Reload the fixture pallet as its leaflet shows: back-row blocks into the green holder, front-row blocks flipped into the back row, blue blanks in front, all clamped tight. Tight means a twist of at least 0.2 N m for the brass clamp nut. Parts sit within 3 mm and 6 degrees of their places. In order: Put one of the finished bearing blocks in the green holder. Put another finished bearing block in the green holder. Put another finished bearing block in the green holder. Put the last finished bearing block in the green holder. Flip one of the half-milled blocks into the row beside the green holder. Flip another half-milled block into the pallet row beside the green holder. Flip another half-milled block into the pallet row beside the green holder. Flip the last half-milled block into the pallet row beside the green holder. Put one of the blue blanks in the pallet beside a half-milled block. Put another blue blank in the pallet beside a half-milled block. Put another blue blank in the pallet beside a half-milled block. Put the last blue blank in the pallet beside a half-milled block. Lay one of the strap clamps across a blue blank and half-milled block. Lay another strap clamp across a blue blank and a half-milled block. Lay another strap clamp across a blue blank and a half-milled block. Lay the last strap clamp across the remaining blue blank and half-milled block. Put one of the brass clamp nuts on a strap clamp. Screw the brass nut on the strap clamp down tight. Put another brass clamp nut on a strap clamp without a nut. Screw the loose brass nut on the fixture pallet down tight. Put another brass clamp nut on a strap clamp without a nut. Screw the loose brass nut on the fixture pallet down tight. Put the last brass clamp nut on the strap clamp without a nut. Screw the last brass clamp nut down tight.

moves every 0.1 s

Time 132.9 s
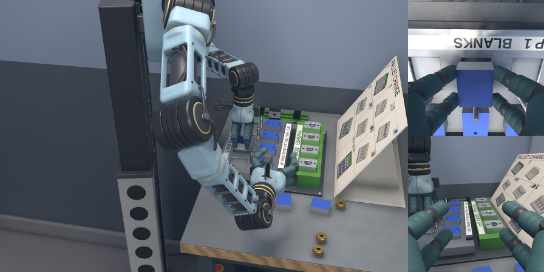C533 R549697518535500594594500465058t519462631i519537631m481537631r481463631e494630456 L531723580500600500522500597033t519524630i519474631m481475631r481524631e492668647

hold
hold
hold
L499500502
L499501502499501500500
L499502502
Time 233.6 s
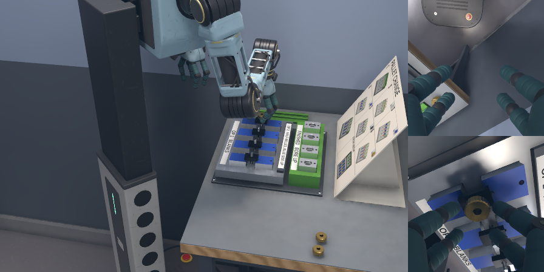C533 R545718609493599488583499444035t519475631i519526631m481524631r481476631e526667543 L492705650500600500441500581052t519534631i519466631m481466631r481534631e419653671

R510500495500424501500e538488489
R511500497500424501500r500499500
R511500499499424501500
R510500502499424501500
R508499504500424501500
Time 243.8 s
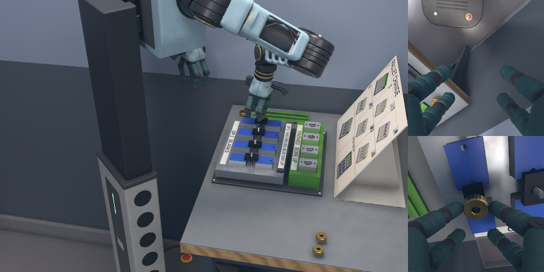C533 R544719614487599505459500409026t518479631i519521631m481521631r481480631e569636542 L492705650500600500441500581052t519534631i519466631m481466631r481534631e419652671

R500500501500515500500t500504500i500495500m500496500r500504500
R501500502500525499500t500499500i500500499m500496500
R503500503500541499500t500502499i500495498r500503499e497506494
R506500504501557499500t500506498i500491497m500494498r500507498
R508499504501568500500
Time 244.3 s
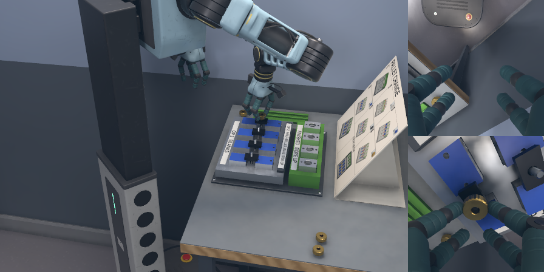C533 R545719616491599510425500434023t518480631i519519631m481516630r481485630e568638541 L492705650500600500441500581052t519534631i519466631m481466631r481534631e419653671

R509499503501572500500t500507498r500505498
R509499501501574500500i500492498
R510500498500575500500
R509500496500575500500
R508499494500575500500
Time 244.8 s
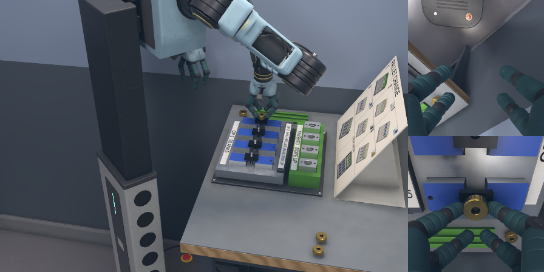C533 R549719617504599513405500531022t518481631i519519631m481512629r481490628e563645537 L492705650500600500441500581052t519534631i519466631m481466631r481534631e419653671

R507499492500575499500
R505500491500575499500
R503500490500575499500
R501500489500575499500
R499500489500575499500
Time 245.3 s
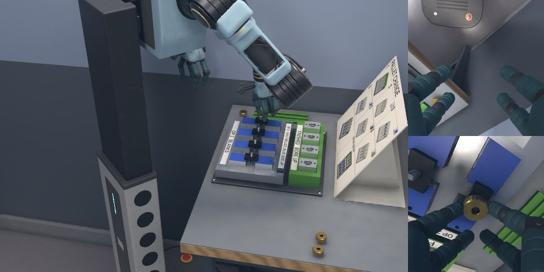C533 R552719613513599503480500598022t518481631i519519631m481512629r481490628e554653537 L492705650500600500441500581052t519534631i519466631m481466631r481534631e419653671

R497499489500575499500e477516506
R494500490500574500500e476515506
R493500491500574500500e475515507
R491500492500574500500
R490499494500575500500
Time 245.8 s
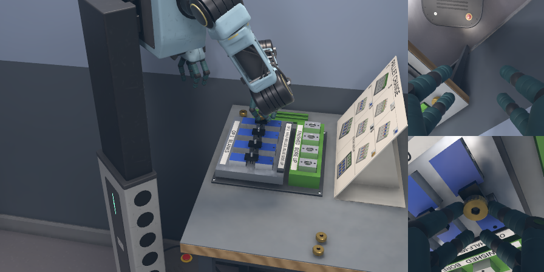C533 R551719609509599490575500566022t518481631i519519631m481512629r481490628e544660538 L492705650500600500441500581052t519534631i519466631m481466631r481534631e419652671

R489499496499575500500
R488500498499575500500
R488500500499575500500
R488500502500574499500e466511509
R490500505500574499500
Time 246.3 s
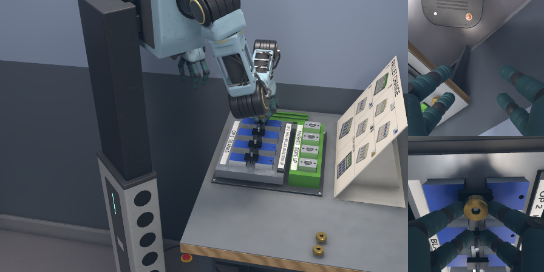C533 R546719608495599487594500466022t518481631i519519631m481512629r481490628e530666541 L492705650500600500441500581052t519534631i519466631m481466631r481534631e419652671

R491500506500574499500
R493500508500575500500
R494500509500575500500
R497500509500574500500e461502516
R498500509500570500500e464500515
